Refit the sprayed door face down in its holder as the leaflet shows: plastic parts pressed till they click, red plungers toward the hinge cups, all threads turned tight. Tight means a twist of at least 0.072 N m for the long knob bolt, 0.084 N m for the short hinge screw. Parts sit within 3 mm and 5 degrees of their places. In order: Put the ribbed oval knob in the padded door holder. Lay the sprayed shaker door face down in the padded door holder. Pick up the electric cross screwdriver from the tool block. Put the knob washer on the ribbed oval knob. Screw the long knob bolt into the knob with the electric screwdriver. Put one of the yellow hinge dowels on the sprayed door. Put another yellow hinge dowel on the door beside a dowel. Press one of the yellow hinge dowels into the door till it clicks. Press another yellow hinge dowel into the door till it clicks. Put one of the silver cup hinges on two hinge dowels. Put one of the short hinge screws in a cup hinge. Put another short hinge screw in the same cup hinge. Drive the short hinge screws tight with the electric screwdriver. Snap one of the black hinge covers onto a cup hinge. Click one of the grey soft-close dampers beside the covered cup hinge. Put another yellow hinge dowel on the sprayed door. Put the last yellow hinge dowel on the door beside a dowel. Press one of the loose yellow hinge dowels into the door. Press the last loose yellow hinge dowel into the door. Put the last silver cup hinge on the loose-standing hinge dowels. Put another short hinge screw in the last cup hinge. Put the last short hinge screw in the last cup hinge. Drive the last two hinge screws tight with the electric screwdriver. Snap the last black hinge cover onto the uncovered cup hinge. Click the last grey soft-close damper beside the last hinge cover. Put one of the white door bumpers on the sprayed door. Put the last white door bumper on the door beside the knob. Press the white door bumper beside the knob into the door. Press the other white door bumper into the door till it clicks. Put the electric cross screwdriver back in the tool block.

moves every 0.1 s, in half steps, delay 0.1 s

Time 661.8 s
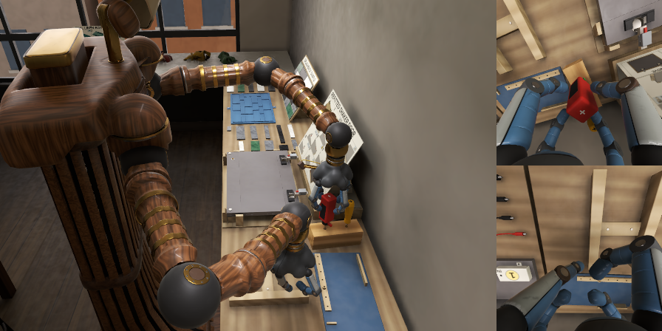C535 R531744434500600500567500574015t500500678i534500632m500534632r466500632e473643353 L571725511501600502453499588065t500543679i542500679m500458679r458500679e514635597

hold
Lt500497500i498500500m500502500r503500500
Lt500495500i495500500m500504500r505500500
Lt500495500m500504500r505500500
Lt500495500i495500500m500504500r505500500
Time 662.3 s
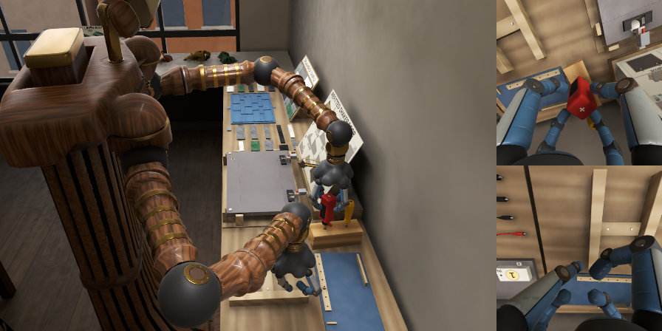C535 R531744434500600500567500574015t500500678i534500632m500534632r466500632e473643353 L571724511500600502453499588061t500540679i540500679m500459679r460500679e514636597

Lt500495500i495500500m500504500r505500500
Lt500495500i495500500m500504500r505500500
Lt500495500i495500500m500505500r505500500
Lt500495500i495500500m500505500r505500500
Lt500495500i495500500m500505500r505500500
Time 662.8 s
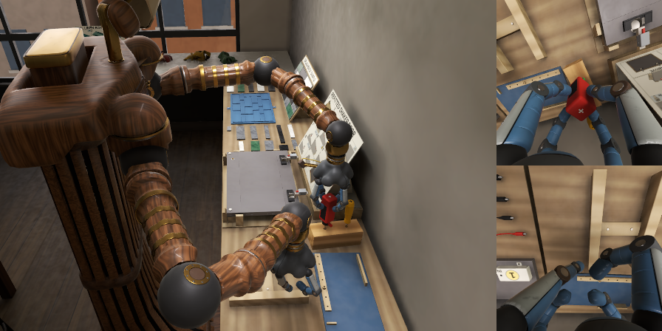C535 R531744434500600500567500574015t500500678i534500632m500534632r466500632e473643353 L571725511500600502453499588047t500532679i533500679m500465679r467500679e514636597

Lt500500499i495500500m500505500r501500500
Lt500501499i495500500m500505500r500501499
Li499500500m500502500
Lt500495499i496500498m500503498r507500498
Lt500493498i495500497m501504497r509500497
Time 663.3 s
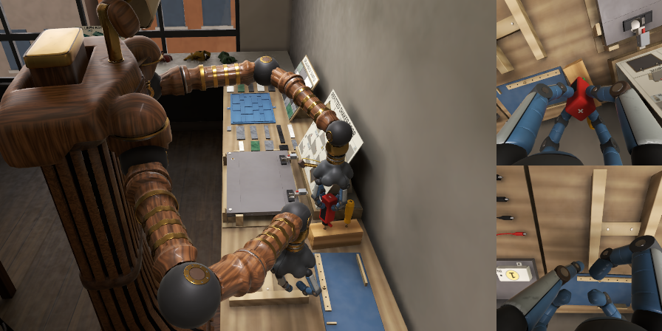C535 R531744434500600500567500574015t500500678i534500632m500534632r466500632e473643353 L571724511500600502453499588040t500531679i528500679m499471679r468500679e514636597

hold
Lt500497499i496500498m500503499r506501498
hold
hold
L496498501500506500500
L497498503500514500500
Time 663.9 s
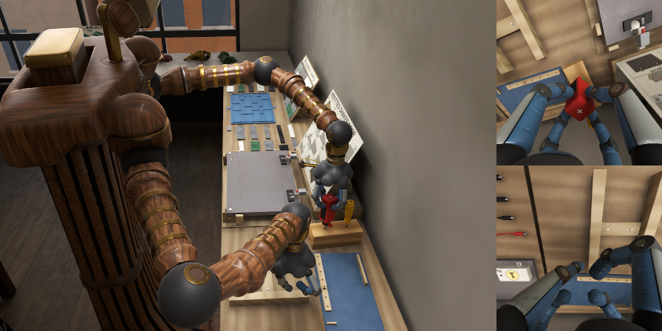C535 R531744434500600500567500574015t500500678i534500632m500534632r466500632e473643353 L571725511500600502453499588039t500529679i528500679m500471679r470499679e514636597

L497498503500522500500
L498498501500526500500
L498498501500530500500e499500496
L496498501497530499500t500496499i495501498m500505498
L496498501500528500500t500496498i494501497r507501497
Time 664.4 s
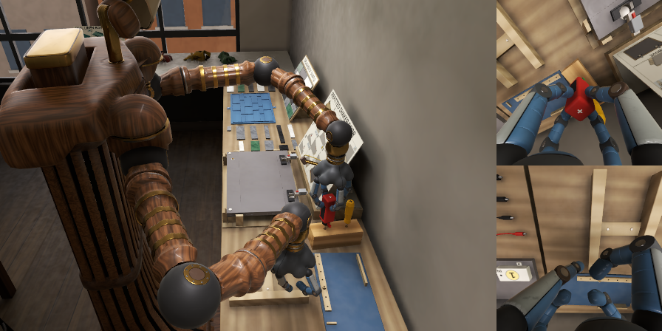C535 R531744434500600500567500574015t500500678i534500632m500534632r466500632e473643353 L571725511501600502475499597039t500529679i528500679m500471679r470499679e514636597

L497498503500524500500
L498498501500518500500
L496498501500512500500
L496498501
hold
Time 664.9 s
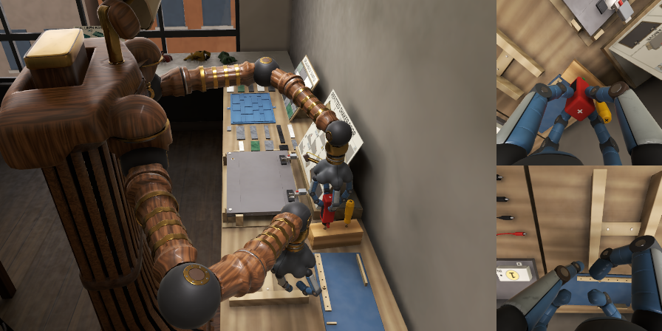C535 R531744434500600500567500574015t500500678i534500632m500534632r466500632e473643353 L571725511501600502492499600038t500529679i528500678m500471679r470499679e514637597

hold
Lt500498499i497500499m500503499r503500499
Lt500499500i500499500m499500500r501500500
Lt500501500i501500500m500499500r499500500
Lt500502500i502500500m500498500r498500500
Lt500503500i502500500m500498500r498500500
Lt500503500i503500500m500497500r497500500
Lt500508500i509500500m500492500r492501500
Lt500510500i512500500m500489500r490501500
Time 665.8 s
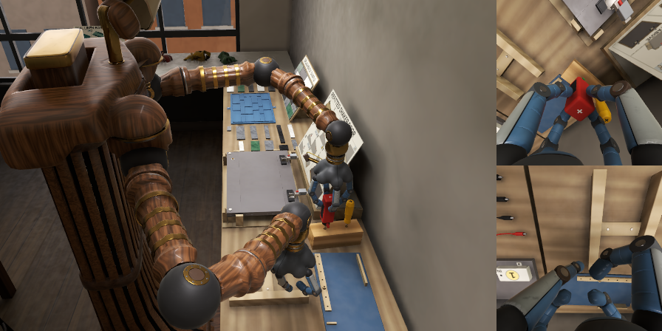C535 R531744434500600500567500574015t500500678i534500632m500534632r466500632e473643353 L571725511501600501492499600045t500532679i531500679m500468679r467499679e514637597

hold
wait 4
Lr500500499
hold
hold
L496486501
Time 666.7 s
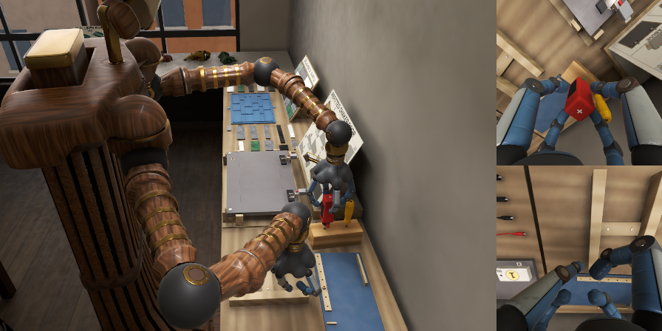C535 R531744434500600500567500574015t500500678i534500632m500534632r466500632e473643353 L571725511501600501492499600066t500542679i543500679m500457679r458500679e514637597

L496464501
L494448506
L486440515e494466513
L471442531
L452450551
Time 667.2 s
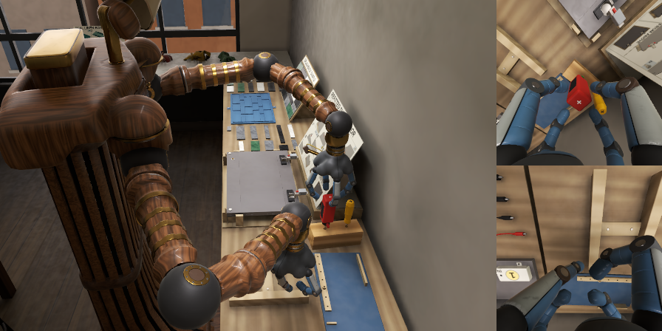C535 R531744434500600500567500574015t500500678i534500632m500534632r466500632e473643353 L570715513501600501492499600066t500542679i543500679m500457679r457500679e513631600

L438458566
L432458573e466468580
L430456573e462466579
L430456573e459468576
L433460570e459476570
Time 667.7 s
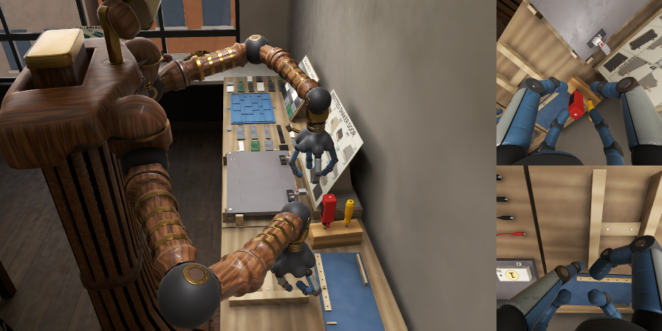C535 R531744435500600500567500574015t500500678i534500632m500534632r466500632e473643353 L555703529502600501492499600066t500542679i543500679m500457679r457500679e505621621

L442464563e460478561
L454472550e467482545
L466480537
L478486522
hold
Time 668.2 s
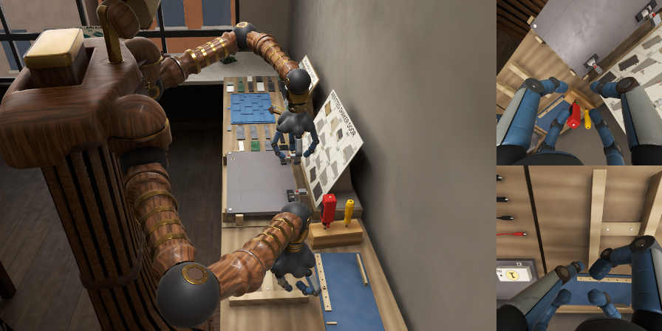C535 R530744434500600500567500574015t500500678i534500632m500534632r466500632e473643353 L541694544502600501492499600066t500542679i543500679m500457679r457500679e494615637

hold
hold
hold
hold
hold
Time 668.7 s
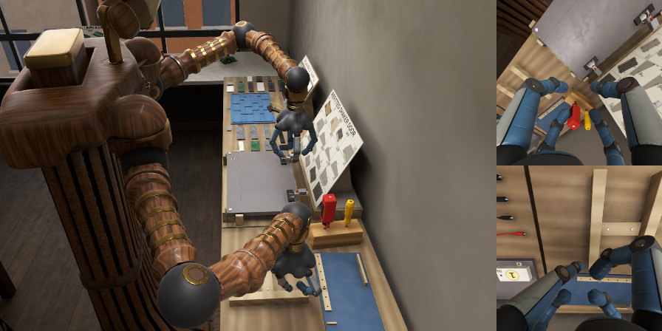C535 R531744434500600500567500574015t500500678i534500632m500534632r466500632e473643353 L540693545501600501492499600066t500542679i543500679m500457679r457500679e493615637

hold
hold
hold
hold
hold
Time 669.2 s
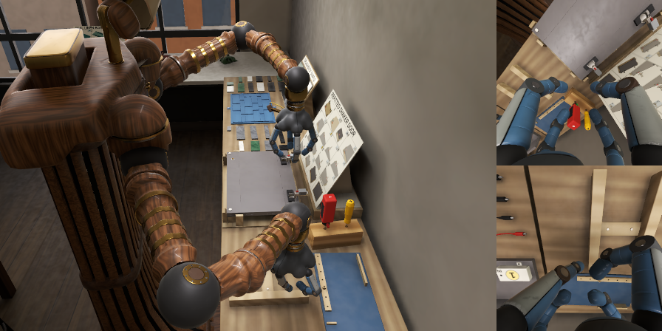C535 R531744434500600500567500574015t500500678i534500632m500534632r466500632e473643353 L540693545501600501492499600066t500542679i543500679m500457679r457500679e493615637

hold
hold
hold
hold
hold
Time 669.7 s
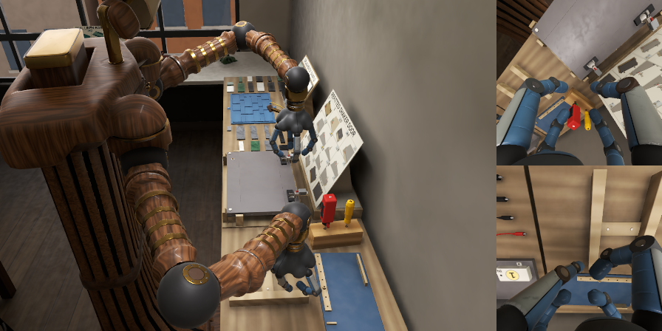C535 R531744434500600500567500574015t500500678i534500632m500534632r466500632e473643353 L540693545501600501492499600066t500542679i543500679m500457679r457500679e493615637

done
